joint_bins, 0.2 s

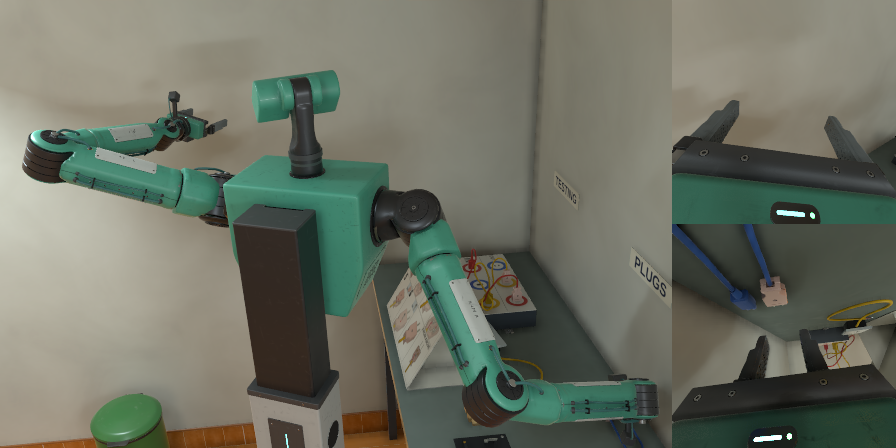R joints -50 30 49 85 115 -62 84, 207 -665 68, 76 31 -57, -40 92 -4, 40. L joints 55 137 -52 138 -26 -9 -51, 419 498 637, 100 -3 -7, -5 -97 -22, 110. Torso joints 761. Base. Camera -1217 -631 1165, 83 37 -42, 38 -92 -7

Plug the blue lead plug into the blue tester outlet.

133 129 126 115 132 121 123 92 128 128 128 128 128 128 128 255 128 128 128 128
